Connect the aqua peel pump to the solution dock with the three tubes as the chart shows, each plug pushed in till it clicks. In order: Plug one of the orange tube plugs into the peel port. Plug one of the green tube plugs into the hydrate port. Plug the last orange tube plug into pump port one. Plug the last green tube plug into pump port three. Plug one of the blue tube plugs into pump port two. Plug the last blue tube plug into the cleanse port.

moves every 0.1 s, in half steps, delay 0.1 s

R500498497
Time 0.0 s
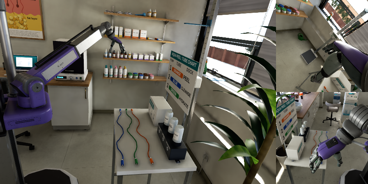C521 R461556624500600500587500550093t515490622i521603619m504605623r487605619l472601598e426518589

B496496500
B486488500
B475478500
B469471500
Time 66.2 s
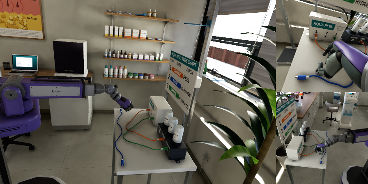C521 R495646529510591540597499477011t517527604i518569605m507536586r492531578l482532571e440600503

R458516520500464503500
R464516518500466503500
R471514513501472501500
R478510509501480501500
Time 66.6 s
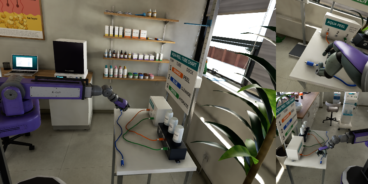C521 R486649534500592540600499502011t517527604i518569605m507536586r492531578l482532571e436602500

R485506507501486501500
R490504504500492500500
R494502500500496500500
hold
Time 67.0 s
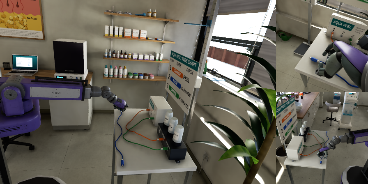C521 R483651535496592540599499511011t517527604i518569605m507536586r492531578l482532571e435604499

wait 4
R500500500
hold
hold
hold
R501502504
R502510513
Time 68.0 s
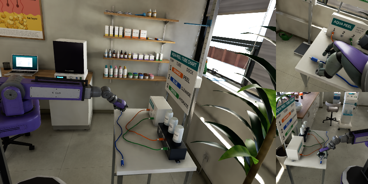C521 R483651535496591540599499511011t517527604i518569605m507536586r492531578l482532571e435604499

R502520524500498503500
R502528530
R503532523
R500528511
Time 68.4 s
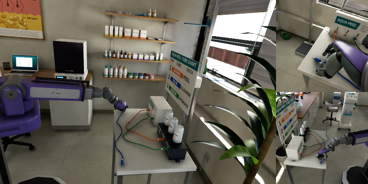C521 R484655540494591540599501512011t517527604i518569605m507536586r492531578l482532571e437607503

R499520501
R499512499
hold
hold
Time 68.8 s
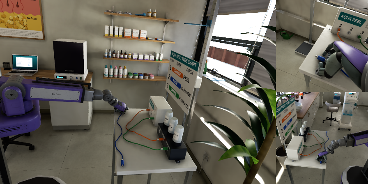C521 R484660542495591540599500512010t517527604i518568605m507536586r492531578l482532571e437611504

Rt501502500i500499501
Rt500505500i500496500
hold
Ri500496500
Rt500502500i500496500
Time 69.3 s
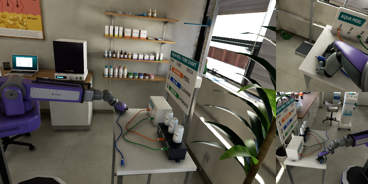C521 R484660542495591540599500512005t518531604i518565604m507536586r492531578l482532571e437611504

Ri501496500
Rt500502500i501496500
Rt500503500i501496499
Ri500496499
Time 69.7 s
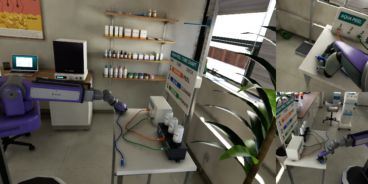C521 R484660542495591540599501512001t518533604i519561604m507536586r492531578l482532571e437611504

Rt500502499i500496498r500500499
Rt501510494i502489493m500499497r500499496l501500497
Rt502518490i504483488m500498496l502499496
Rt501514492i503486490m500498496r500499496
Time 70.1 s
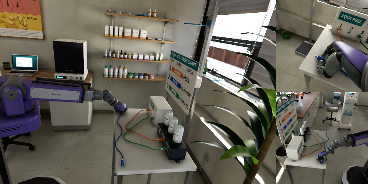C521 R484660542495591540599501512000t518535603i519558604m507536586r492531578l482532570e437611504

Rt500509495i502491495m500498496r500499496l502499496
Rt500507496i501493496m500498496r500499496l501499496
Rt500508495i501492495m500499496r500499496l501499496
Rt500510494i502489493m500499496r500499496l501499496
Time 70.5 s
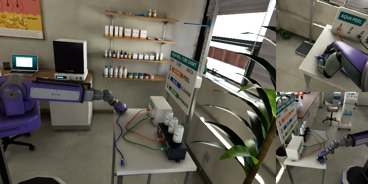C521 R484660542495591540599501512000t518536604i519558604m507533581r492530573l483530564e437611504

Rt501512492i503487491m500499496r500499496l501500497
Rt501514491i503485490m500499496r500499496
Rt501513492i503486491m500499496r500499496l500501498
Rt500508494i502490494m500499496r500499496l500500498
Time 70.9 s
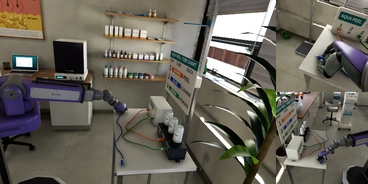C521 R484660542495591540599501512000t518536603i519558603m507532576r492528569l484530560e437611504

Rm500500496r500500496l500501498
R501496499
R501492499t499506496i501492496m500501498r500500497l500501499
R501482499r500501497
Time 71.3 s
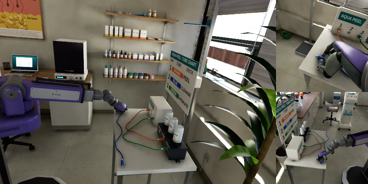C521 R484660542495591540599501512000t518536603i519559604m507532571r492528565l483531557e437611504

R503470497500502500500t500506495
R510466493500510500500
R520474488500524500500
R528480485500534500500
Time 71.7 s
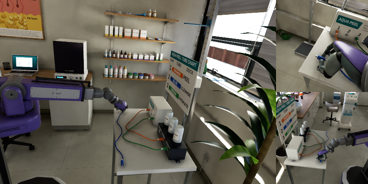C521 R485655541496591540600501509000t518536604i519559604m507532570r492529563l483531556e437607504

R529484484500538500500t500507495i502490494l501500501
R531484483500538500500t500509494i502488492
R532486484499538499500t501511493i503486491
R532486484499540499500t501513491i501485489
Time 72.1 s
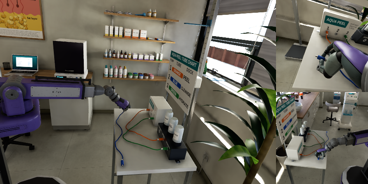C521 R490652538504591540599501487000t518536603i519559604m507533570r492529563l483531556e438604507

R532490484499540499500t502516488i498485490
R534490482499538499500t503518486i502484488
R534492482499538499500
R534494482499538499500i503484489
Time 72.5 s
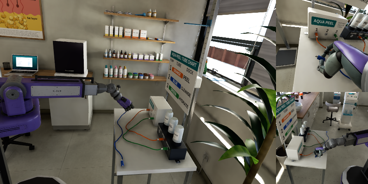C521 R499650534517592537590501457000t518536604i520557603m507533570r493529563l483531556e442603513

R534498482500538500500
R534500482500538500500
R534500482499538501500
R534500482497538500500
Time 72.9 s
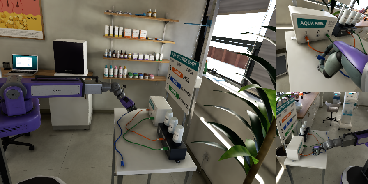C521 R505649531525592532578501437000t518537604i519558603m507533570r493529563l483531556e448602519

R534500482499538499500
R534500482500538500500
R535502481500538500500t502516487i503485491
R536502482499538501500t502515487i503486491
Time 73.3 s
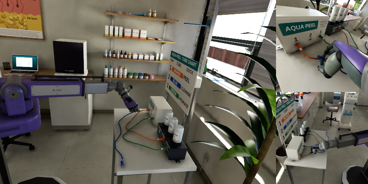C521 R514649527533592522555501416000t518537604i519558603m507533570r493529563l483531556e457603525

R535502484499538501500t501511491i502490495m500500499l501500500
R535502484500538500500t500508493i502492496
R534504482500538500500t500507493i501493496
R535504487499532501500l500500501
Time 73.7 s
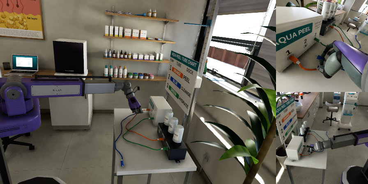C521 R521650524537592514533501406000t519537604i521559604m507533570r493529563l483531556e469603530

R537504494497518500500t500506494
R532504498i501491495
R523502500
R514500500
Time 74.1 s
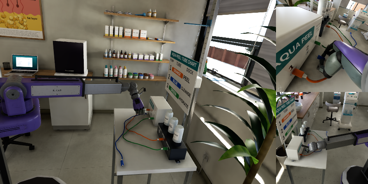C521 R529652522539592505515500401000t519537603i519560604m507532569r493529563l483531556e480605534

hold
hold
R499498499
hold
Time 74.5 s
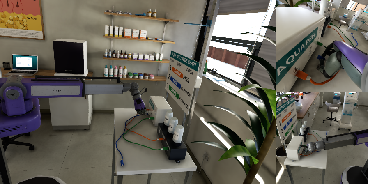C521 R531652522539592506515499401000t519537603i519560604m507532569r493529563l483531556e482605534

hold
R504496501501500501500
R511496503501498504500
R518496501502498507500
R521496501499498507500
R517496503
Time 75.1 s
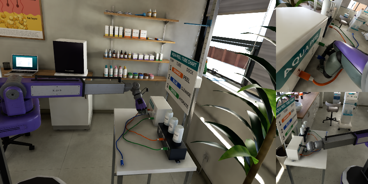C521 R533652523536593506516501401000t519537603i519560604m507532569r493529563l483531556e485604534

R513498501
R508498500
R508498500t500507495i502490494m500500501
R508500500t500509494i502488493
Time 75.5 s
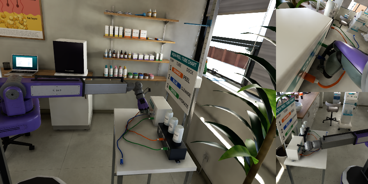C521 R536652523534594506517500401000t518537603i519560604m507532569r493529563l483531556e489604535

R510500501t501511492i502486491
R511500503t502513491i503485490
R511500503t502515489i503483489
R513500501t503517488i503482488
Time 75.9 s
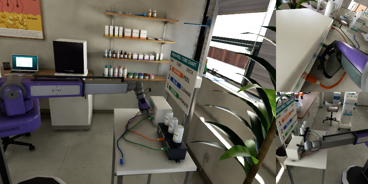C521 R537652523534594506517500401000t517537603i519559603m507532570r493529563l483531556e490604536

R513500501t503517487
R516502501
R514502503i503483489
R514502503
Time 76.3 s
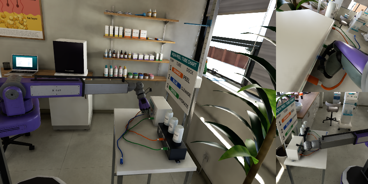C521 R539651523535594506516500401000t516537604i520558603m507532570r493529563l483531556e491604536

R516502504
Rt505516487i504483487
R517504503
hold
hold
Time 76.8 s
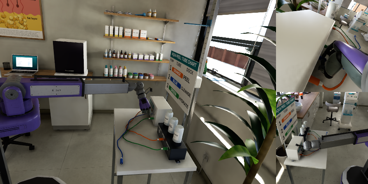C521 R539651524535594506516500401000t515538604i519559603m507532570r493529563l483531556e492604536

R510502501
R507502501t504514492i503486491
R503502500t501505497i501495497r500500499
R499502499t500499500i500501500r500501500
R499502499r499500500
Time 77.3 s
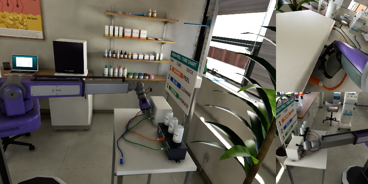C521 R539651523535593506517500401000t515538604i519559603m507532570r493529563l483531556e491604536

R499502499t500499500r500500499
R499500499501500501500t500499500i500501501r500500499
Rt500497500i500503501
Rt500492501i499507502m500500504r500500503l500499504
